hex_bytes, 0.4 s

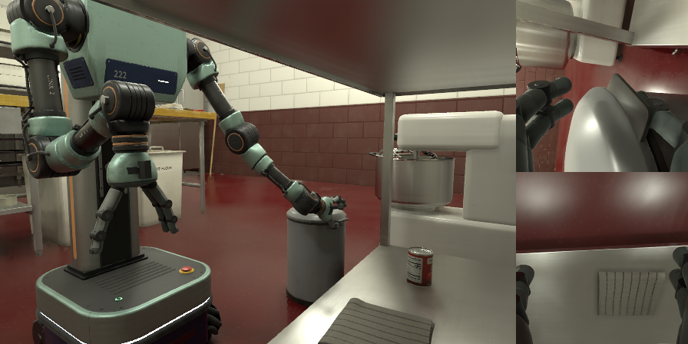R -218 171 583, 4 100 -3, 59 0 81, 126, tips 0 -75 146, 12 74 147, -12 74 147. L 327 299 1290, 69 33 64, -11 93 -35, 56, tips 0 37 146, 12 -36 147, -12 -35 147. Camera 676, 0 10 99, 100 0 0

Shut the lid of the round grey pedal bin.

8008008008008008000008008008008008008008008008007F68418147E184F831903800800800800800800800800800
